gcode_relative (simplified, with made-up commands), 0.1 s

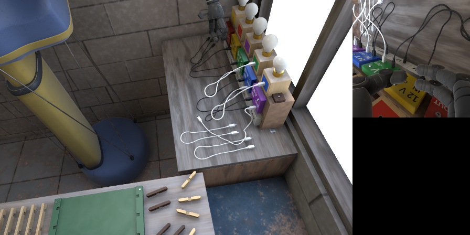R 792 -188 947, 0 -53 -85, 6 84 -53, 15, tips 0 -19 159, 15 18 160, -15 18 160. Camera 297 -1047 1683, 14 57 -81, 93 -36 -10

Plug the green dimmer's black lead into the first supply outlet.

G91 G1 X3.2 Y24.0 Z-2.1 A3.2 B0.3 C3.2 S15.1
